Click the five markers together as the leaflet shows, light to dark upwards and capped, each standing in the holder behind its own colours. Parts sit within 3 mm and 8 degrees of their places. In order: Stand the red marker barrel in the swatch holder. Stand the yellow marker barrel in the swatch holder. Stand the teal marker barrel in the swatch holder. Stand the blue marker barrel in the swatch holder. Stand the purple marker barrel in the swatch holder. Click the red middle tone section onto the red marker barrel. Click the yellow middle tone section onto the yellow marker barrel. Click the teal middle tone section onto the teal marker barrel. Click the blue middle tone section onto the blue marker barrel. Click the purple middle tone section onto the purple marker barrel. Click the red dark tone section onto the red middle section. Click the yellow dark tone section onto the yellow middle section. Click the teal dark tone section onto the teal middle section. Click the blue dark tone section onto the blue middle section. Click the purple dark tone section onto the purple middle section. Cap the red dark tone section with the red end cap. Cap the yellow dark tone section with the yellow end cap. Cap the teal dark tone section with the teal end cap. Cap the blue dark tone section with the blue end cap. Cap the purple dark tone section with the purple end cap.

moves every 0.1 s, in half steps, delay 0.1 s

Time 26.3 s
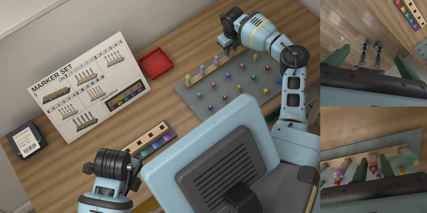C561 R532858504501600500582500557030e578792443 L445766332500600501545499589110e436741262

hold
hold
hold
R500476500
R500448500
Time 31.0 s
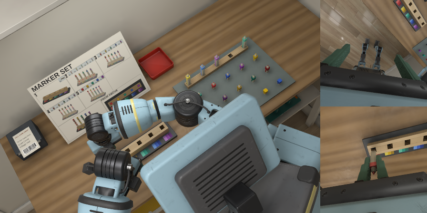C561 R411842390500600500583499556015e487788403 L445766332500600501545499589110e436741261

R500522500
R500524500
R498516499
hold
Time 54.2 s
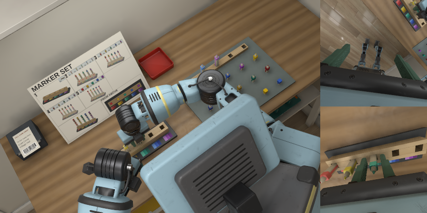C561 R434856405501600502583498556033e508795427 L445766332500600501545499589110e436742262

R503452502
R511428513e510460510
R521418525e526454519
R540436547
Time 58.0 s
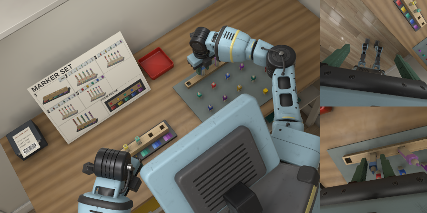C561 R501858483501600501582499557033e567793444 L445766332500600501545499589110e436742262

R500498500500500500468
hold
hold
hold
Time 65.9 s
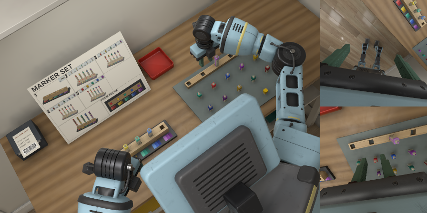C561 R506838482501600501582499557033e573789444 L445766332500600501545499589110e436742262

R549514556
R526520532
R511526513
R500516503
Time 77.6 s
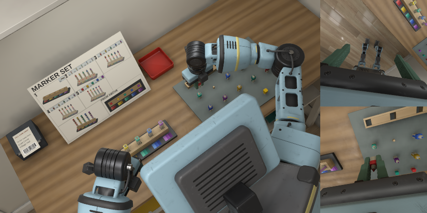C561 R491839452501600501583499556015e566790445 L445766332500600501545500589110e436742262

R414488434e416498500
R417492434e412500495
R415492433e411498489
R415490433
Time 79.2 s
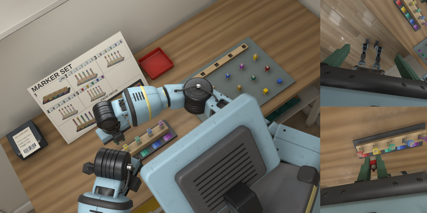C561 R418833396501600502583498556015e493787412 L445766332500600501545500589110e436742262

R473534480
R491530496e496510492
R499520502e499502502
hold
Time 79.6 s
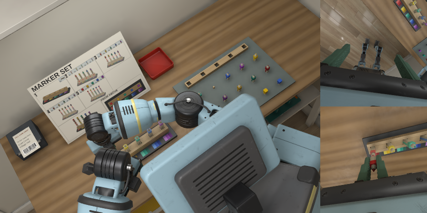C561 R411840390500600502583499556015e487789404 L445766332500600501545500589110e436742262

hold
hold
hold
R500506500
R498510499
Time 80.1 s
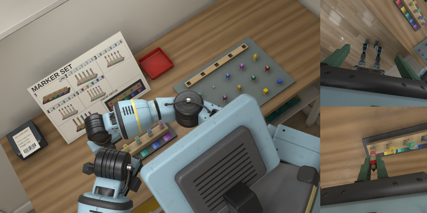C561 R411840390500600502582499557015e487789404 L445766332500600501545499589110e436742262

R498514499
R500518497
R500520500
R500518500
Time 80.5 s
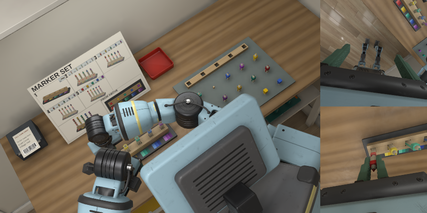C561 R411843390500600502582499557015e487791404 L445766332500600501545499589110e436742262

R500520500
R500522500
R502520501
R502518501
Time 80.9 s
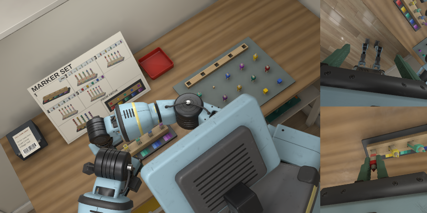C561 R411846390500600502582499557015e487793404 L446766332500600501545499589110e436742262

R500502500
R500488500
R500486500
hold
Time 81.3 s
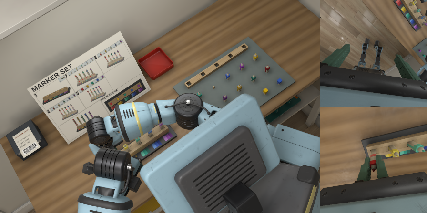C561 R411845390500600502582499557015e487792404 L445766332500600501545499589110e436742262

hold
hold
hold
R500506500
R500510500498500499517
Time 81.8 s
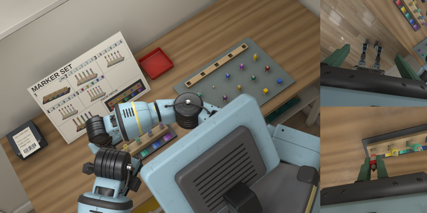C561 R411844390500600502582499557015e487792404 L445766332500600501545499589110e436742262

R500508500
R500504500500500500500
hold
R500496500
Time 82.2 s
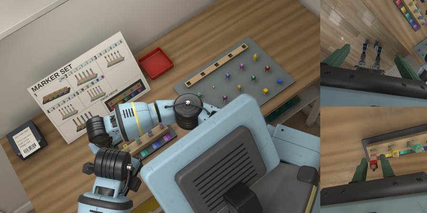C561 R411846390500600501582499557032e487793403 L445766332500600501545499589110e436742262

R500474500
R503448502
R523432517
R545432533e534464555
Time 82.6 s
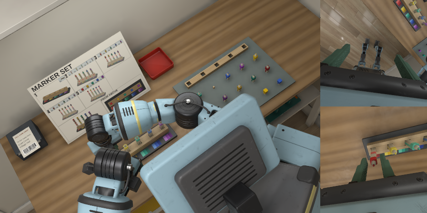C561 R411840390500600502582499557032e487790404 L445766332500600501545499589110e436742262

R568456553
R583484563
R587504567
R587510567
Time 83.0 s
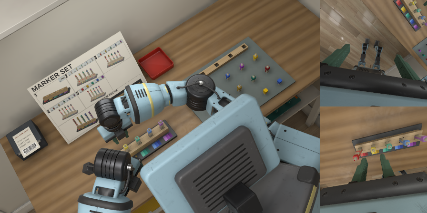C561 R425830400500600502583499556032e499786419 L445766332500600501545499589110e436742262

R587514567e587508567
R587514567
R587514567
R586514566
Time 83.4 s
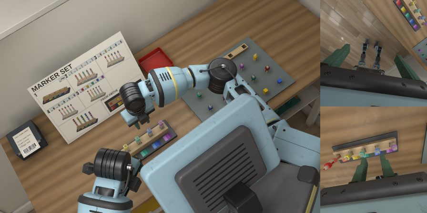C561 R444833415500600501583499556032e518788434 L445766332500600501545499589110e436741262

R586512566
R586512566
R587514567e598498525
R587512567
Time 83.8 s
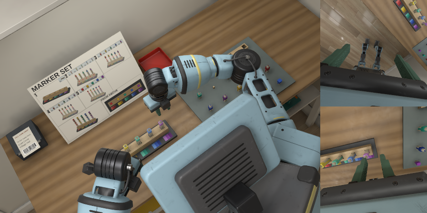C561 R466836430500600501582499557032e544790443 L445766332500600501545499589110e436742262

R587512567
R586512566
R586512566
R586512566
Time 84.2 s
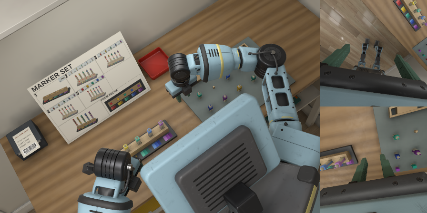C561 R483838443501600501582499557032e560791445 L445766332500600501545499589110e436742262

R584512564502500501500
R586512566
R586512566
R586512566
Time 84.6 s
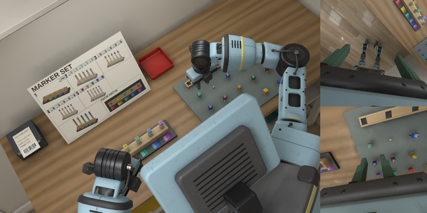C561 R502841458500600501582499557032e578790443 L445766332500600501545499589110e436742262

R586512566
R586512566
R586512566
R586512566
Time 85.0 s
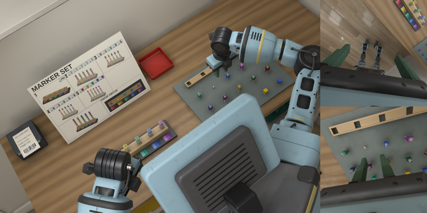C561 R521844472500600501582499557032e592788438 L445766332500600501545499589110e436742262

R585512567e532500487
R585514567e527504490
R584514564
R583516563
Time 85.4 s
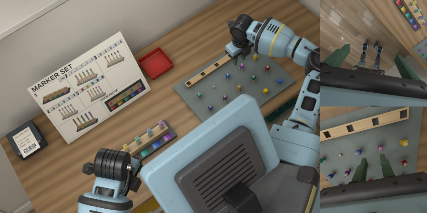C561 R541847486501600500582499557032e599788435 L445766332500600501545499589110e436742262

R573520556
R557522544
R533526526
R513526509
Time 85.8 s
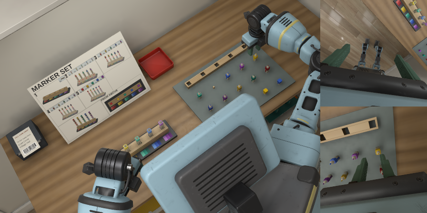C561 R556851498501600500582500557032e600788434 L445766332500600501545499589110e436742262

R503516502
hold
hold
hold
hold
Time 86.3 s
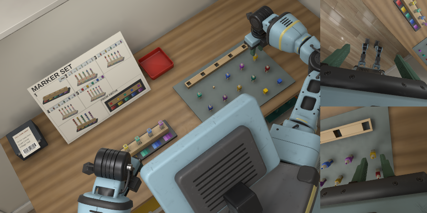C561 R558854499501600500582499557032e600788434 L445766332500600501545499589110e436742262

R500522500
R500544497
R500550497
R500544500
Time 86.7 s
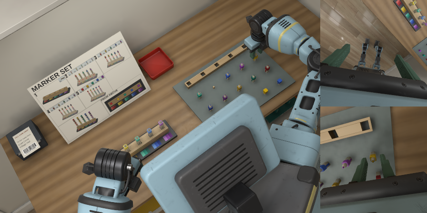C561 R558862499501600500582499557032e599788435 L445766332500600501545499589110e436742262

R500534500
R500522500
R500510500
R500504500
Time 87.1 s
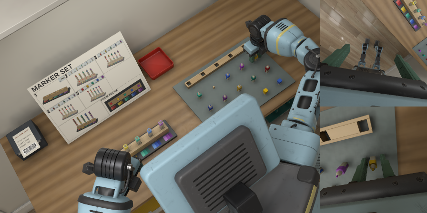C561 R558867499501600500582499557032e597789436 L445766332500600501545499589110e436742262

hold
R500500500500500500468
hold
hold
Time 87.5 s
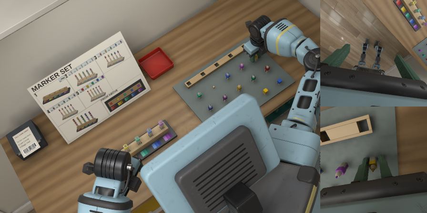C561 R558867499501600500582499557018e597789436 L445766332500600501545499589110e436742262

hold
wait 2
R500474500
R496446495
R477428481
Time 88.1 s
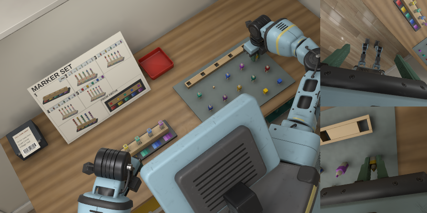C561 R558865499501600500582499557015e598789435 L445766332500600501545500589110e436742262

R454424464
R437438451
R425456443e498504503
R416470436e487508508
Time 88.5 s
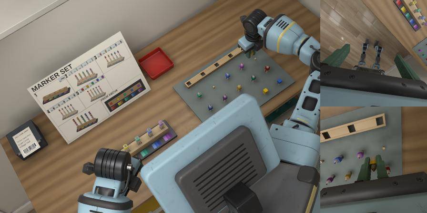C561 R549850492501600501582499557015e600787434 L445766332500600501545500589110e436742262

R414480434
R414486434
R413488433
R413488433
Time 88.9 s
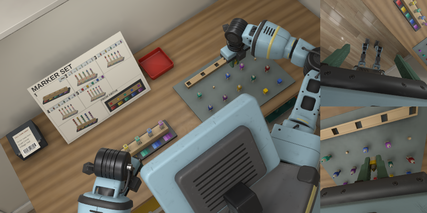C561 R531845478501600501582499557015e596788436 L445766332500600501545500589110e436742262

R413490433
R413490433
R413490433
R414488434
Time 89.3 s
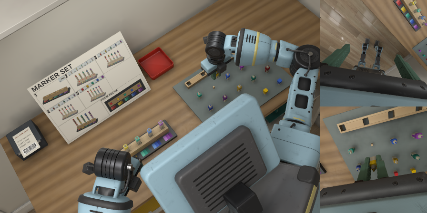C561 R509842462501600501583499556015e582790442 L445766332500600501545500589110e436742262

R416488436e427500515
R414488434
R414488434500500500500
R413490433
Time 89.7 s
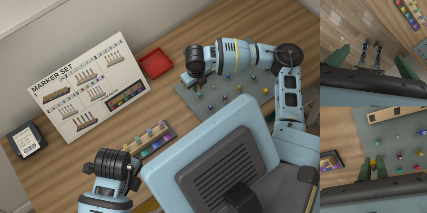C561 R492840450500600501583499556015e569790444 L445766332500600501545500589110e436742262

R413490436
R414488434e409494492
R413488433
R413488433
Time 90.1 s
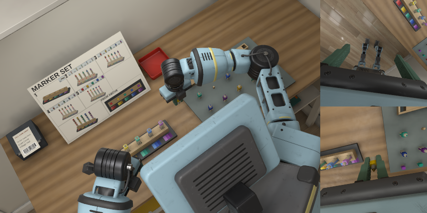C561 R473837435501600501583499556015e549791444 L445766332500600501545500589110e436742262

R414490434
R413488433
R414488434
R414488434e410486454
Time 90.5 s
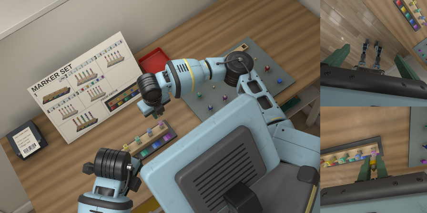C561 R451834419501600502583498556015e522790436 L445766332500600501545500589110e436742262

R414490434e410484446
R413492433e413490439
R417500437e421496435
R432518450e440506443
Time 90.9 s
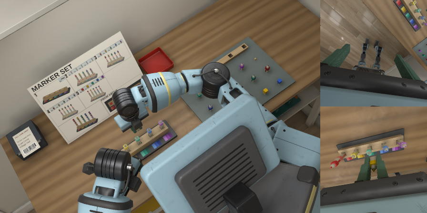C561 R434833406501600502583498556015e507788427 L445766332500600501545500589110e436742262

R452536464499500502500e456512458
R474540481
R492530494
R500518500
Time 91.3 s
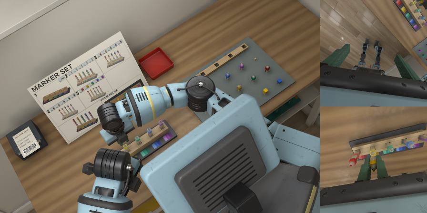C561 R423838398500600502583499556015e497789417 L445766332500600501545500589110e436742262

R502508501
hold
hold
hold
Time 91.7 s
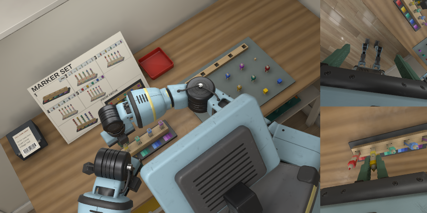C561 R423841398500600501583499556015e498791417 L445766332500600501545499589110e436742262

R499504502
R497510500
R498516499
R498518499
R500518500
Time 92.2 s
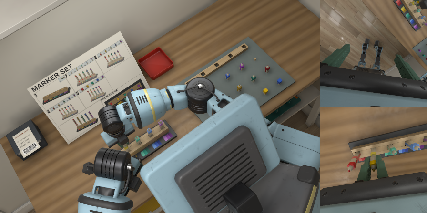C561 R422843398500600501583499556015e497792417 L445766332500600501545499589110e436742262

R500518500
R500520500
R500522500
R502522501
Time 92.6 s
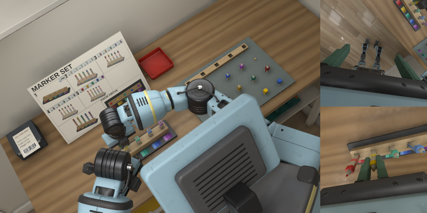C561 R422846398500600502583499556015e497794417 L445766332500600501545499589110e436742262

R502518501
R502504501500500497500
R500490500
R500488500
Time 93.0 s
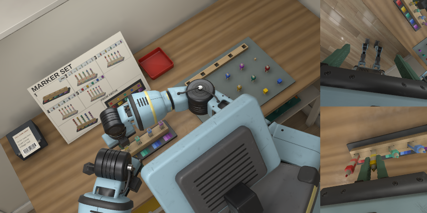C561 R422846398500600502583499556015e497794417 L446766332500600501545499589110e436742262

hold
hold
hold
hold
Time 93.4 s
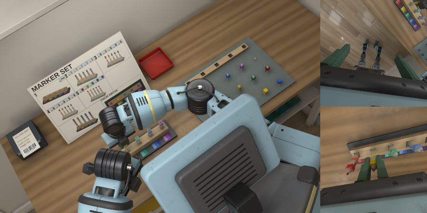C561 R422845398500600502583499556015e497793417 L445766332500600501545499589110e436742262

R500506500
R500510500500500500517
R500508500
hold
hold
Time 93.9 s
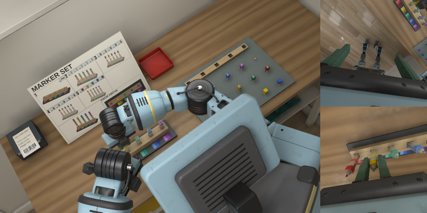C561 R422846398500600501583499556032e497794417 L445766332500600501545499589110e436742262

R500498500
R500476500
R503448502
R519428514e514460518
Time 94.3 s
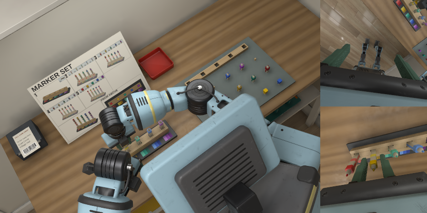C561 R422842398500600501583499556032e497791417 L445766332500600501545499589110e436742262

R541426532
R562448551
R578480562
R585504567
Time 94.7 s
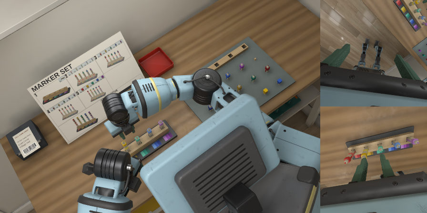C561 R433830406500600502583499556032e509787428 L445766332500600501545499589110e436742262

R585514567e589508558
R585518567e588506550
R583520569e588510542
R582522568e588510535
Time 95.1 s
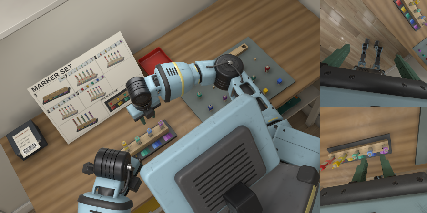C561 R449832419500600501583499556032e524788437 L445766332500600501545499589110e436742262

R585524567
R585522567
R583524569
R582524568
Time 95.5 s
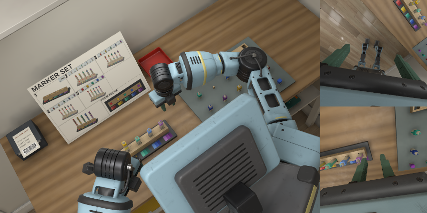C561 R468837434500600501583499556032e544791443 L445766332500600501545499589110e436742262

R581526565
R580530564
R575536563
R562542551
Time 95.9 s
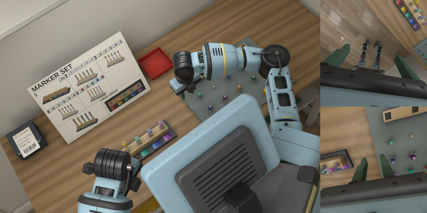C561 R486843448501600501583499556032e563792445 L445766332500600501545499589110e436742262

R546546536
R523540519
R507532508
R500518503
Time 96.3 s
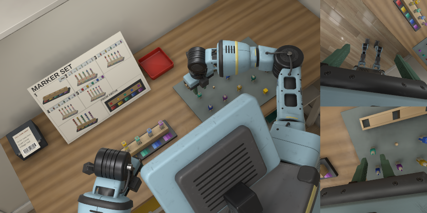C561 R497852456501600500582499557032e573793444 L445766332500600501545499589110e436742262

R500506500
hold
hold
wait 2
R496522502
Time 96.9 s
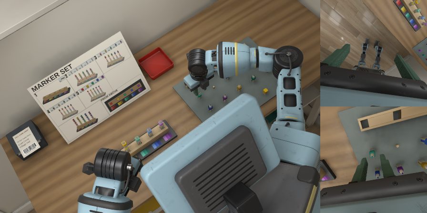C561 R497855456501600501582499557032e573794444 L445766332500600501545499589110e436742262

R493544502e489504502
R496550502
R499542502
R502532501
